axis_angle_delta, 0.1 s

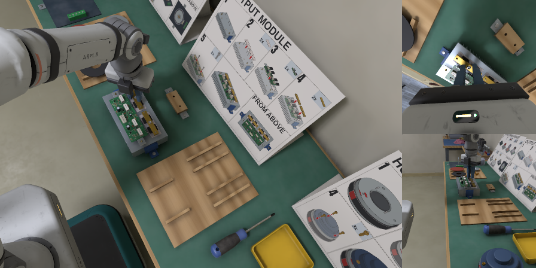R 499 270 915, 0 0 -100, 70 -72 0, 16. Camera 389 -139 1581, 29 29 -91, 85 -51 11

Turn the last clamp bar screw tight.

position: -0.3 -0.1 2.0; rotation: -0.69 0.47 0.55 0.1; gripper: 5.6
